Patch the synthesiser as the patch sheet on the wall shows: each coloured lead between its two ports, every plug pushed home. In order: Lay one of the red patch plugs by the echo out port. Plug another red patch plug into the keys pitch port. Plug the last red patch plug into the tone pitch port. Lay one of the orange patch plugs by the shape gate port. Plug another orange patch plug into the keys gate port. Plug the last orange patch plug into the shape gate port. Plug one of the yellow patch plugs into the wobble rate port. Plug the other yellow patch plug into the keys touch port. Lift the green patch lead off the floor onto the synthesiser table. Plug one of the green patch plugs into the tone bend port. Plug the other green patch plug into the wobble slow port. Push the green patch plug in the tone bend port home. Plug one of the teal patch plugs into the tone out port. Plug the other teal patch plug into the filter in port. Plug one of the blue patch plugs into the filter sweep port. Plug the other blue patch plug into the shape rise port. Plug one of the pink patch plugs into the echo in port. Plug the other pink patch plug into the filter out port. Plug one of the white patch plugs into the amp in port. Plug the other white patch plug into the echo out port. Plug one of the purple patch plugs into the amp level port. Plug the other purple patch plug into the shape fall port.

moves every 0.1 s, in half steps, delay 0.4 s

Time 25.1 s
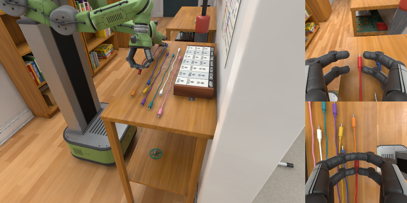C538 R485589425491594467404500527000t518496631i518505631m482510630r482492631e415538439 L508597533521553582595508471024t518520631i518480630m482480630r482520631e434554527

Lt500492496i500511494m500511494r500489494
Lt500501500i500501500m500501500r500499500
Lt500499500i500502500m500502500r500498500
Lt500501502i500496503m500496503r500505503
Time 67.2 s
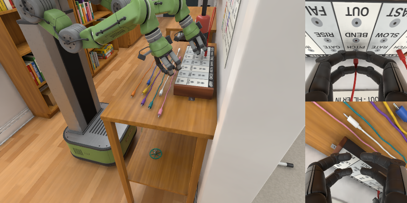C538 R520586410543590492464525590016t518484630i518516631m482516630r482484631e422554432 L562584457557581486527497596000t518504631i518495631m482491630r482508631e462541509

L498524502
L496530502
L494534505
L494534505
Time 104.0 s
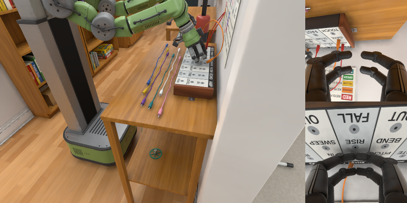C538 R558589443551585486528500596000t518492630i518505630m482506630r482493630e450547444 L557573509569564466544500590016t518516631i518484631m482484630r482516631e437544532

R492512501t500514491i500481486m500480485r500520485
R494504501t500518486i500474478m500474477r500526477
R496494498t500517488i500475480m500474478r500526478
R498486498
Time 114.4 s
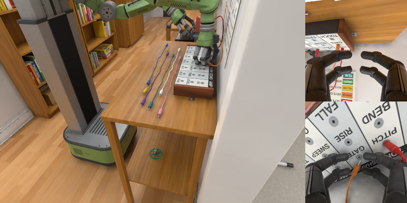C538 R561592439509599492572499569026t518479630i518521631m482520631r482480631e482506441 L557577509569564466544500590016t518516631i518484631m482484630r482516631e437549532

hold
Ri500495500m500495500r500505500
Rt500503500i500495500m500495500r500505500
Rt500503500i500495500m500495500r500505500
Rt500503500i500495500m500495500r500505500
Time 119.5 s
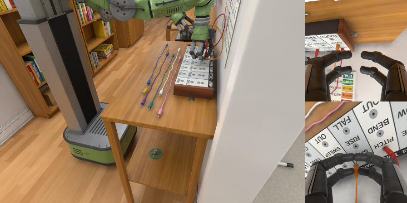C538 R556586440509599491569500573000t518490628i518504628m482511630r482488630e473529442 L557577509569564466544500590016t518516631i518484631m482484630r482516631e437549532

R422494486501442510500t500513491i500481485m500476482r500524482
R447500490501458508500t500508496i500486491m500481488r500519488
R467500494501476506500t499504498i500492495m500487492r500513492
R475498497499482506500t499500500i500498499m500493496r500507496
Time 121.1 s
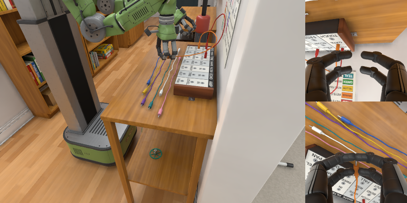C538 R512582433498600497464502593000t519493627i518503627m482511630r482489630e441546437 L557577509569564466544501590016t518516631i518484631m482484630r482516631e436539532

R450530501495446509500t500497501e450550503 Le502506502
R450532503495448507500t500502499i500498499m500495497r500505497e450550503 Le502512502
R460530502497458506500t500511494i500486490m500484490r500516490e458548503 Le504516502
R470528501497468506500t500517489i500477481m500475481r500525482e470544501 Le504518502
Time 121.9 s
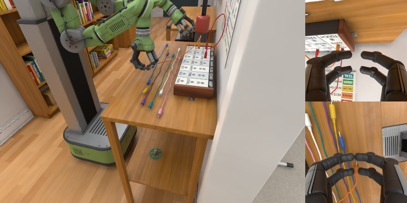C538 R489594433497599487407502537000t519491628i518503627m482511630r482488630e418558438 L557577509569564466544500590016t518516631i518484631m482484630r482516631e436541532

R498518500t500496502i500502501m500497498r500503499e498530498 Le504520502
R498512500t500496502i500504502m500498499r500502499e498524498
R498508500
Rt500502499i500498499m500494497r500505497
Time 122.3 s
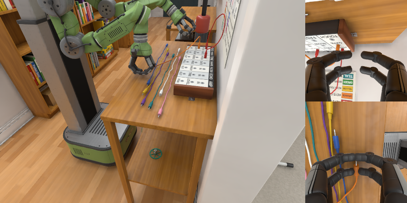C538 R487600433497599485404501527000t519493627i518503627m482511630r482489630e416564439 L557577509569564466544500590016t518516631i518484631m482484630r482516631e437545532

Rt500510494i500485490m500484490r500515491
Rt500517488i500476481m500475481r500524482
Ri500480483r500525482
Rt500510494i500485489m500480487r500520488
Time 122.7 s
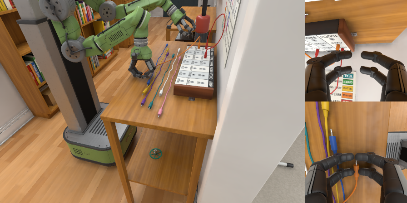C538 R487603433497599486404501527002t519489629i518506629m482511630r482489629e416567439 L557577509569564466544500590016t518516631i518484631m482484630r482516631e437549532

R498500500t499505497i500490493m500485491r500515492
Rt500502499i500494496m500488494r500511495
Rt500499499i500499498m500491495r500508496
Rt500492502i500510502m500499499r500501499
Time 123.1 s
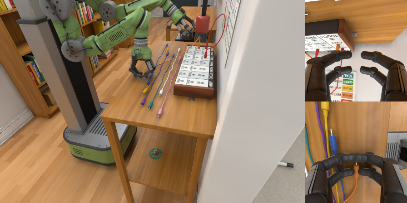C538 R487603433497599486404501527000t519492627i518503627m482511630r482489629e416567439 L557577509569564466544500590016t518516631i518484631m482484630r482516631e437548532

Rt500488503i500518504m500504501r500496501
Rm500505501r500494501
Rt500495501i500509502m500506501r500494502
Rr500497501
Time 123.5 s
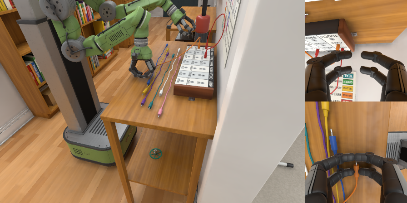C538 R487603433497599486404501527000t519491628i518503627m482511630r482489629e416567439 L557577509569564466544500590016t518516631i518484631m482484630r482516631e437548532

Rt500501500i500499500m500501500
R498498500t500502500
R498490500 L498498500
R498480500i500499500
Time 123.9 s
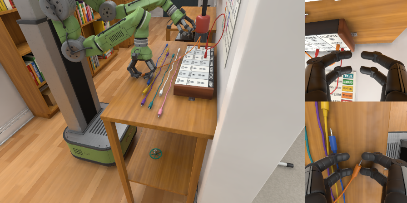C538 R487604433496599486404500527023t519480630i518519631m482516631r482484630e416567439 L557577509569564466544500590016t518516631i518484631m482484630r482516631e437548532

R500472502492500503500t500501500i500499500
R498470504482498504500
R501466508472496505500i500499500
R501468512463494508500t500501500i500499500
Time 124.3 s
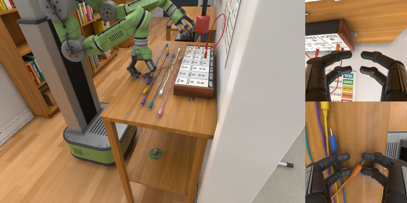C538 R487603433496599486404500527021t519481630i518518631m482517631r482483631e416566439 L557577509569564466544500590016t518516631i518484631m482484630r482516631e437548532

R502468514457492509500
R502470514455492509500
R502470514455494509500
R502470514453494509500
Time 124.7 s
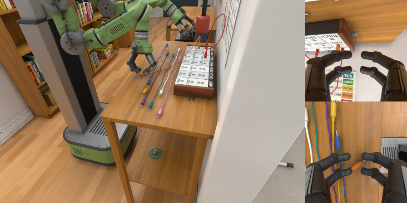C538 R487597433494596474403501526019t519482630i518518631m482517630r482483631e417558440 L557577509569564466544500590016t518516631i518484631m482484630r482516631e437542532

R502470514455492509500e532396535 Le500490500
R502472516457492509500e515486529
R502476514464492506500
R499482510473496507500
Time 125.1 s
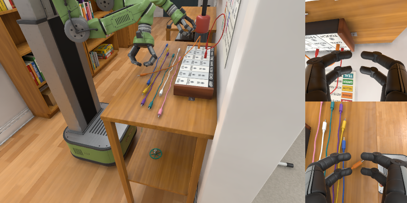C538 R488590435489582443402501521018t519483630i518517631m482517630r482483631e422547446 L557577509569564466544500590016t518516631i518484631m482484630r482516631e437535532

R499484506484498504500
R496496500
hold
hold
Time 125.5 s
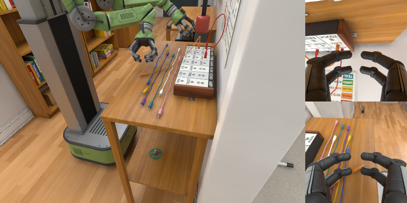C538 R488584438489559420401501515018t519483630i518517631m482517630r482483631e427538453 L557578509569564466544500590016t518516631i518484631m482484630r482516631e436533532

hold
hold
hold
hold
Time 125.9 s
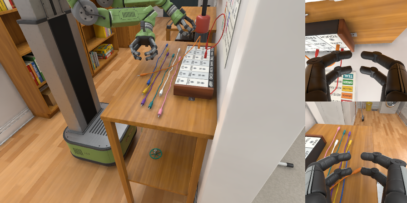C538 R489582439488552416401500514018t519483630i518517631m482517630r482483631e430534455 L557578509569564466544500590016t518516631i518484631m482484630r482516631e437531532

R498498498
R500500496
R501502492504504498500
R504504485508508495500
R507506475515512492500
R512510464523518489500
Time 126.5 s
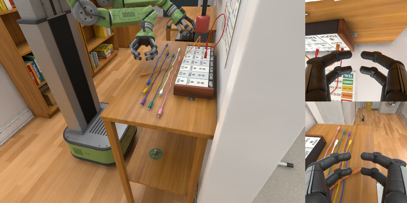C538 R489582439488553416401500514018t519483630i518517631m482517630r482483631e430534455 L557577509569564466544500590016t518516631i518484631m482484630r482516631e437531532

R517510456531524485500
R523508449534526480500
R526506445537530474500
R532500440540532465500
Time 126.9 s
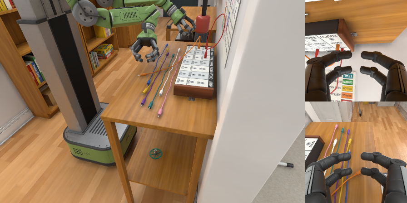C538 R490584435485560421402502521018t519483630i518517631m482517630r482483631e430535453 L557577510569564466544500590016t518516631i518484631m482484630r482516631e437531532

R537490438542532459500
R541478435539534455500
R543466435539534450500
R541454435537534448500
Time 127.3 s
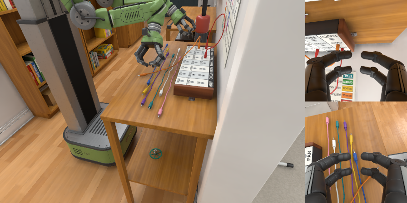C538 R496586424482581444410510543018t519483630i518517631m482517630r482483631e431536445 L557577509569564466544500590016t518516631i518484631m482484630r482516631e437531532

R537444438533532448500
R534438442527528451500
R526436447523524455500
R517440456518520464500
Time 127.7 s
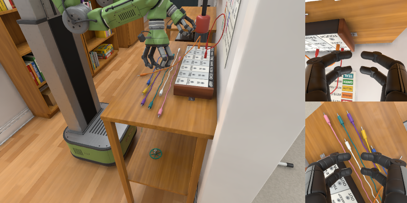C538 R506581411503596473430521569018t519483630i518517631m482517630r482483631e429537436 L557577509569564466544500590016t518516631i518484631m482484630r482516631e437531532

R512450466513516470500
R508466477508510481500
R503482488505506489500
R500492498502502496500
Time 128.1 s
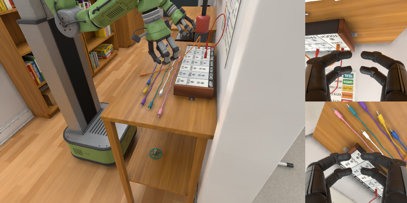C538 R514568399532594489455525585018t519483630i518517631m482517630r482483631e426538429 L557577509569564466544500590016t518516631i518484631m482484630r482516631e437531532

hold
hold
hold
hold
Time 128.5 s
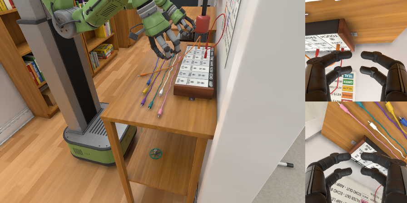C538 R516562395543590492464526590018t519483630i518517631m482517630r482483631e424538427 L557577509569564466544500590016t518516631i518484631m482484630r482516631e437531532

hold
hold
R498500502
hold
hold
Re500488500
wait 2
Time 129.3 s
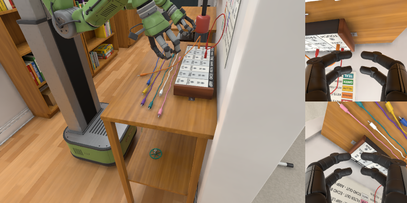C538 R516562395543590492464526590018t519483630i518517631m482517630r482483631e424538427 L557577509569564466544500590016t518516631i518484631m482484630r482516631e437531532

L478488486499496512500
L457476473501492528500
L437466461503490542500
L426458452503488550500
L422454446502484556500
L420452444502484558500
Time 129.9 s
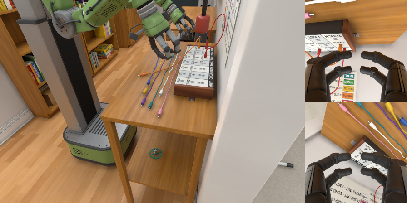C538 R516562395543590492464526590018t519483630i518517631m482517630r482483631e424538427 L554576507565568467542503591016t518516631i518484631m482484630r482516631e436530532

L421454442503486560500
L423460438503486560500
L426470434505486560500
R498498500 L430478427505486560500
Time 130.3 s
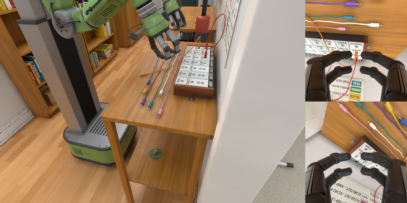C538 R515562395543590492464526590018t519483630i518517631m482517630r482483631e424538427 L538568497540588474529515595016t518516631i518484631m482484630r482516631e437523531

L437486420503484560500
L441494416503484560500
L441496416503484560500
L441496416501484560500e567466448
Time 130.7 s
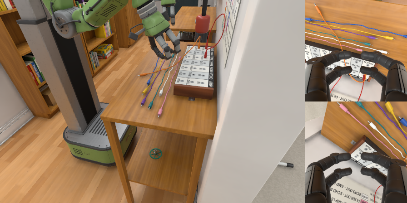C538 R516562395543590492464526590018t519483630i518517631m482517630r482483631e424538427 L521561483502598479510520597016t518516631i518484631m482484630r482516631e446512525

L443496416500484558500e565484449
L445498417502484558500e561494447
Re500494500 L447498419502484556500e557500448
L449498421500484554500e549508450
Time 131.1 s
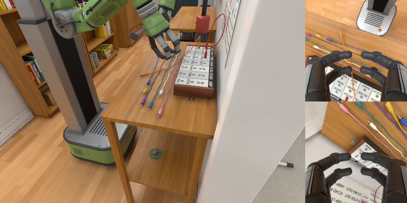C538 R516562395543590492464526590018t519483630i518517631m482517630r482483631e424538427 L507559465463591480490517598016t518516631i518484631m482484630r482516631e460500516

Re500492500 L457498434499486546500e538510460
L465502452500490534500e527512469
Re500492500 L481496474500494518500e514504482
L491500493
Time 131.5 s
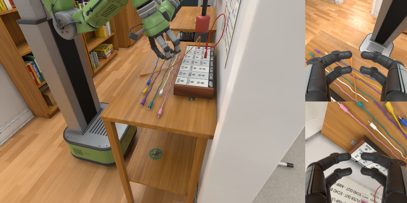C538 R516562395543590492464526590018t519483630i518517631m482517630r482483631e424539427 L495559447432569476473507596016t518516631i518484631m482484630r482516631e472498504

L498496500498498500500
hold
hold
R500506500e504508500 L498506502e504508500
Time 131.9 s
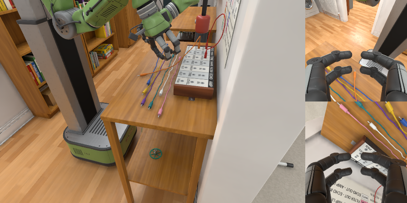C538 R516562395543590492464526590018t519483630i518517631m482517630r482483631e424539427 L488559438420553472467499594016t518516631i518484631m482484630r482516631e478500497

R500522500e504524500 L498522502e504522500
R498538502e502538500 L498538502e504538500
R498548502e500544500 L498546502e504546500
R498552502e498544500 L498552502e504548498
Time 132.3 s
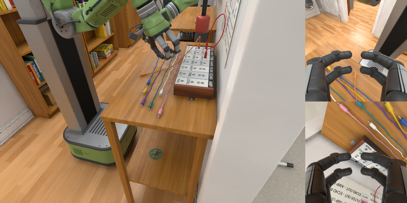C538 R516562395543590492464526590018t519483630i518517631m482517630r482483631e424538427 L488559438420553472466500594016t518516631i518484631m482484630r482516631e478500497

R498546502e500542500 L498548502e504546498
R498540502e502540500 L498540502e504542500
R498538502e502540500 L498538502e502540500
R498536502e504540500 L498538502e502540500
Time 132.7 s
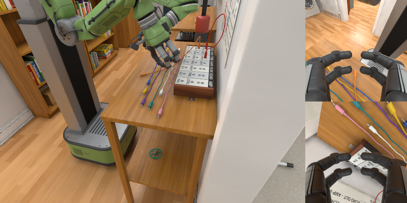C538 R516572395543590492464526590018t519483630i518517631m482517630r482483631e424545427 L488568438420553471466500594016t518516631i518484631m482484630r482516631e478507497

R498534502e504540498 L498534502e502538500
R498526502e508538497 L498526502e500532500
R498512500e506522497 Le502518500
hold
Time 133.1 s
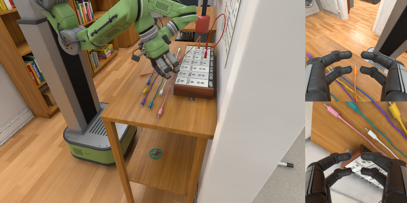C538 R516581395543590492464526590018t519483630i518517631m482517630r482483631e423554428 L488577438420553471466500594016t518516631i518484631m482484630r482516631e478517497

hold
R498500502 L496500502
hold
L498502502
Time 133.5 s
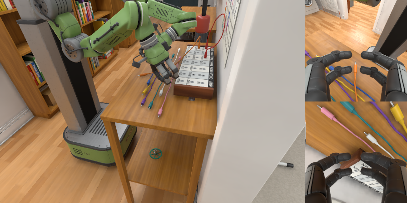C538 R516586395543590492464526590018t519483630i518517631m482517630r482483631e424562427 L489582438420553471466500594016t518516631i518484631m482484630r482516631e478524497

L498518502
Re502500502 L496536502e504532500
Re502500502 L496550502e504540498
L496554504500498500500
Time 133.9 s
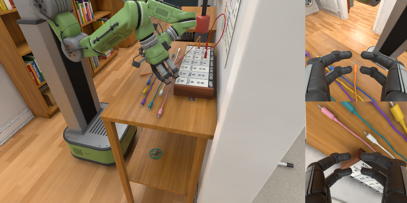C538 R516586395543590492464526590018t519483630i518517631m482517630r482483631e424562427 L488582438420553471466500594016t518516631i518484631m482484630r482516631e478523497

L496546502500498500500
L498538502
L498526502
L498516502
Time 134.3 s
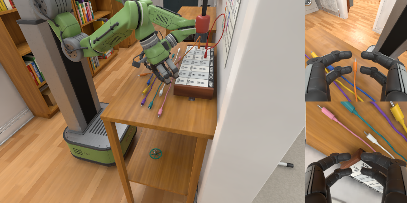C538 R516586395543590492464526590018t519483630i518517631m482517630r482483631e424562427 L488591438420553472467500594016t518516631i518484631m482484630r482516631e479529497

L495508509
L494504517
L494504515
L495504507
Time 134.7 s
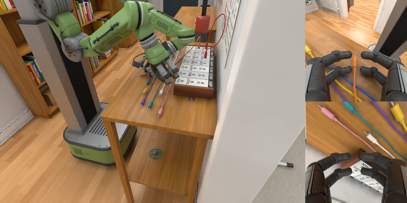C538 R516586395543590492464526590018t519483630i518517631m482517630r482483631e424562427 L488598438420552471466500594016t518516631i518484631m482484630r482516631e481531496

L496504502
hold
hold
hold
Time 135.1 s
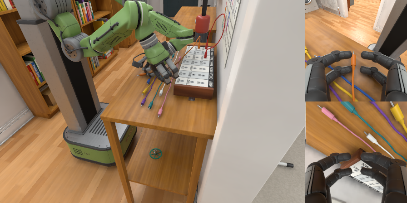C538 R516586395543590492464526590018t519483630i518517631m482517630r482483631e424562427 L487600440420553471466500594016t518516631i518484631m482484630r482516631e479533497

Lt500498500i500502500m500502500r500498500
Lt500495500i500505500m500505500r500495500
hold
Lt500496500i500505500m500505500r500495500
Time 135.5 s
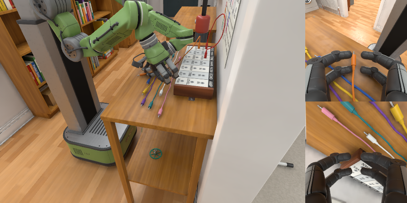C538 R515586395543590492464526590018t519483630i518517631m482517630r482483631e424562427 L487600440421553471466500594016t518516631i518484631m482484630r482517630e479533497

Lt500496500i500505500m500505500r500495500
Li500505500m500505500r500495500
Lt500496500i500505500m500505500r500495500
Lt500496500i500505500m500506500r500495500
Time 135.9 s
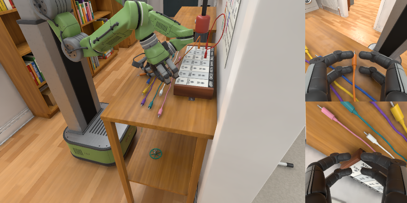C538 R516586395543590492464526590018t519483630i518517631m482517630r482483631e424562427 L488600440421553471466501594008t518512631i518488631m482486631r482513630e479533497

Lt500496500i500505500r500495500
Lt500495500i500506500m500501500r500500499
L493504507t500495499i500506499m500501499r500501499
Lt500494498
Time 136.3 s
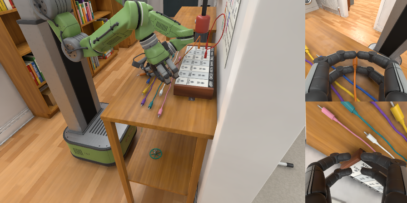C538 R516586395543590492464526590018t519483630i518517631m482517630r482483631e424562427 L488600439421553471466501594000t518508631i518493631m482488631r482508631e479533497

Lt500495495i500509493m500508496r500493496
Lt500488490i500519485m500518489r500483489
Lt500482484i500527475m500527481r500475481
Lt500480483i500529473m500530477r500473478
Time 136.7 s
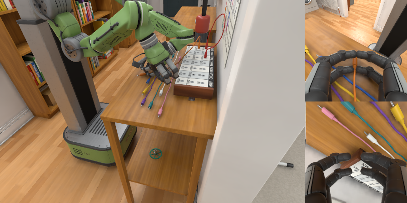C538 R516586395543590492464526590018t519483630i518517631m482517630r482483631e424562427 L488600440421553471466501594000t518506633i518494633m482488631r482508631e479533497

hold
L494496505i500529474m500530477
L494486505i500529475r500473477
L494470505
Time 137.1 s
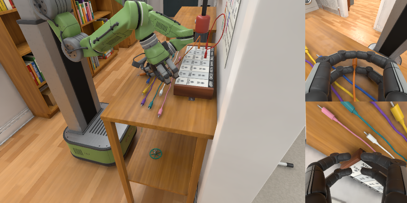C538 R516586395543590492464526590018t519483630i518517631m482517630r482483631e424562427 L488600440421553471466501594000t518505631i518495632m482488631r482506630e479533497

L496454502
L496450502
L496454502
L498470502
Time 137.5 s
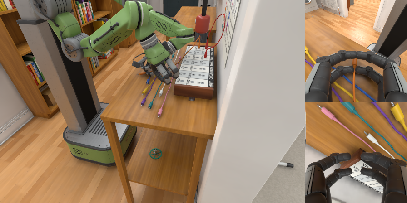C538 R516586395543590492464526590018t519483630i518517631m482517630r482483631e424562427 L487598440420553471466500594000t518504631i518495631m482488631r482506630e479533498

hold
Le504502498
hold
hold
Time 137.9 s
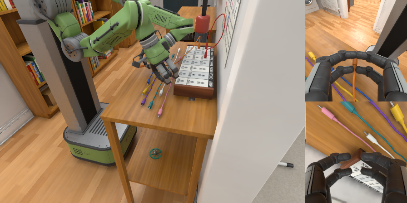C538 R516586395543590492464526590018t519483630i518517631m482517630r482483631e424562427 L487588440421553471466500594000t518504630i518495631m482488631r482506630e476530499

hold
hold
hold
hold
